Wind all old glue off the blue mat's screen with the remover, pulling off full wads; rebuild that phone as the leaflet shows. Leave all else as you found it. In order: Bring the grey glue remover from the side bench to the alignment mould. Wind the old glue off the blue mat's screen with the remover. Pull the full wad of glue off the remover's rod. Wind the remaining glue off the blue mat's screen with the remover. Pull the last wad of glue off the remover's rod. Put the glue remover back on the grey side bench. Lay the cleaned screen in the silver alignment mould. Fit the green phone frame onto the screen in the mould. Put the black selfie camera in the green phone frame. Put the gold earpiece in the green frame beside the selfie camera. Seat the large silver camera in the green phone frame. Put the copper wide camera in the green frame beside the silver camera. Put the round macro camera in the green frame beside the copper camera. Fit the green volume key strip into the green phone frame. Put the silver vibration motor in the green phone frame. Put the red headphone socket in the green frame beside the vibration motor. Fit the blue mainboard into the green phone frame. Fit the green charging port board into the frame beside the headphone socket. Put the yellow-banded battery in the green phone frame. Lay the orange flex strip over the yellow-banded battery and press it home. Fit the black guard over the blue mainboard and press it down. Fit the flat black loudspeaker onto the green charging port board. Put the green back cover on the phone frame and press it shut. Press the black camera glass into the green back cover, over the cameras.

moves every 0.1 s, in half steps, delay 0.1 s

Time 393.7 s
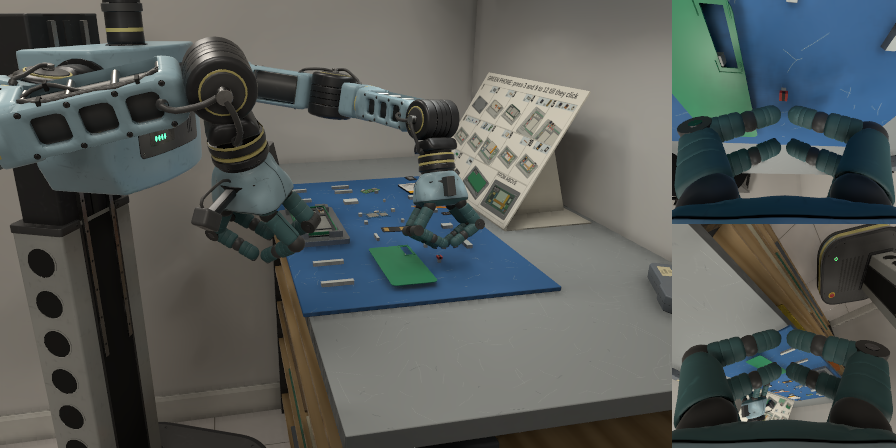C519 R483564409514594531409500542004t519490609i519510609m481509609r481490609e400527382 L547591473508594467597500524005t519511609i519490609m481490609r481510608e500536555

L496520500
hold
L499506503
L499502503
hold
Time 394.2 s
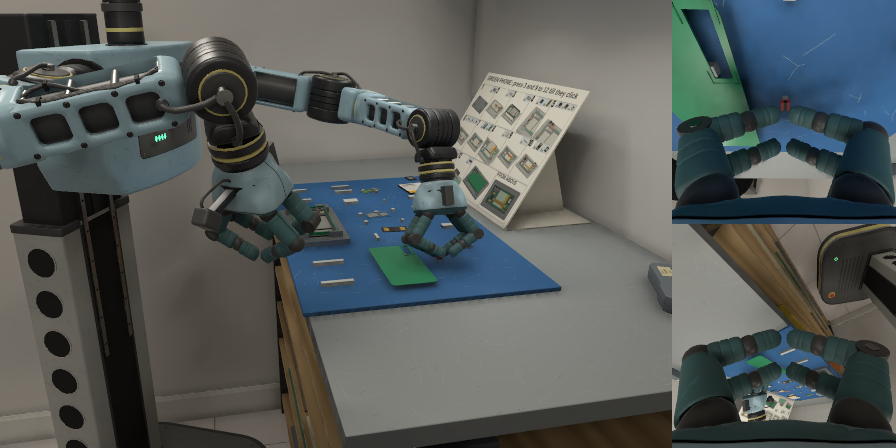C519 R483564409514594531409500542004t519490609i519510609m481509609r481490609e400527382 L546594472507594467598500520005t519511609i519490609m481490609r481510608e499538554

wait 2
Lt500495500i500505500m500504500r500496500
hold
Lt500495500i500505500m500504500r500496500
Lt500501500i500501500m500501500r500500501
Lt500499498i500503497m500502498r500498498
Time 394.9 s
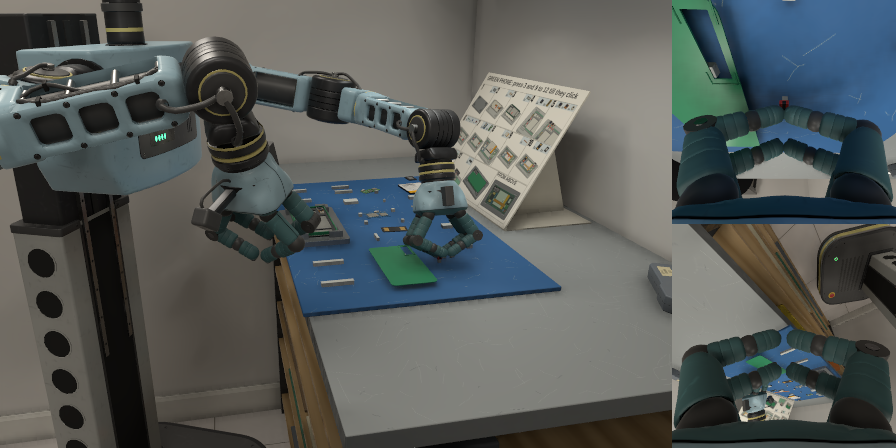C519 R483564409514594531409500542004t519490609i519510609m481509609r481490609e400527382 L546595472507594467598500520000t519507609i519492610m481493609r481507609e499538554

Lt500498497i500504496m500503497r500497497
Lt500497498i500504497r500496497
Lm500503498
Lt500497499r500497499
hold
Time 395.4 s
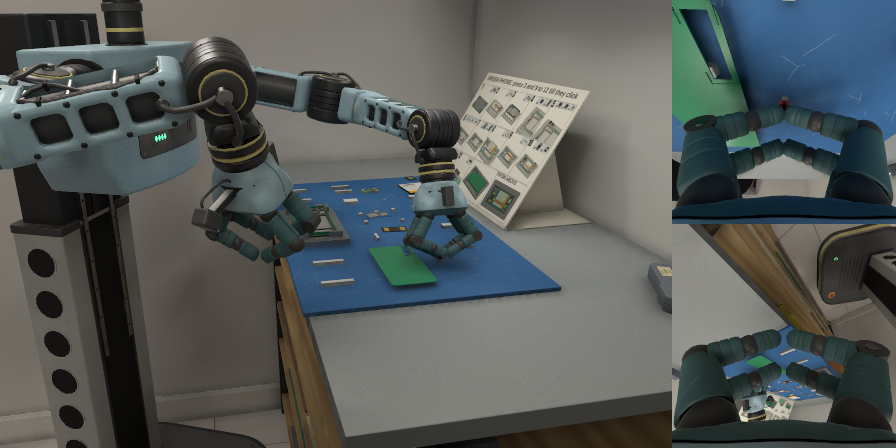C519 R483564409514594531409500542004t519490609i519510609m481509609r481490609e400527382 L546595472507594467598500520000t519508609i519493609m481493608r481506608e499538554

hold
L499492503
L497486504
L497474504
L497464504
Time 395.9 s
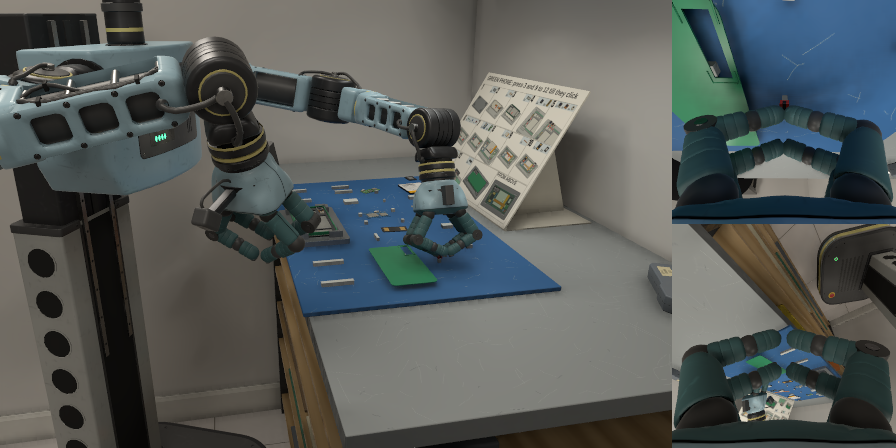C519 R483564409514594531409500542004t519490609i519510609m481509609r481490609e400527382 L546594472507594467598500520000t519507609i519493609m481493608r481506608e499538554

L498458501
L498460501
L498472501
hold
hold
